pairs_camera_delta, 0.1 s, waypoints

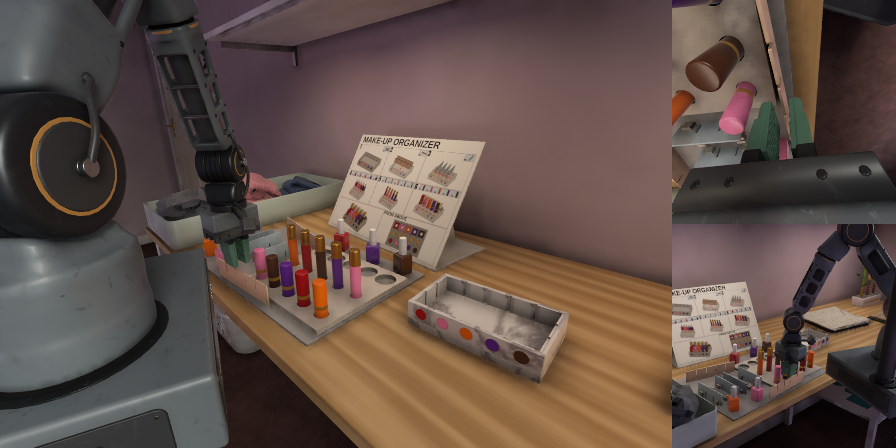R -200 66 690, 5 94 33, -71 27 -65, 14. Base. Camera 358, -5 -94 -33

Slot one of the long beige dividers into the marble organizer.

position x=+2 y=+5 z=+2 | base forward=+0 left=+0 turn_left=+0.0
